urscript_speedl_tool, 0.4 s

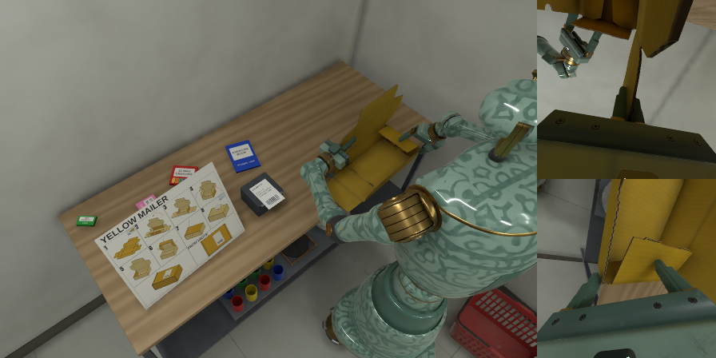R 592 1171 1043, -35 88 31, -87 -43 24, 94. L 334 1105 1010, 75 -18 64, -65 -1 76, 2. Base. Camera 2057, 1 80 60, 100 -1 0

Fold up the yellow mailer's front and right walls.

speedl(in_tool([0.013, -0.037, 0.057, 0.34, 0.05, -0.94]), a=5) # right
rq_move(93) # right
speedl(in_tool([0.000, 0.000, 0.000, 0.00, 0.00, 0.00]), a=5) # left
rq_move(255) # left
set_base([0.000, 0.000, 0.000])
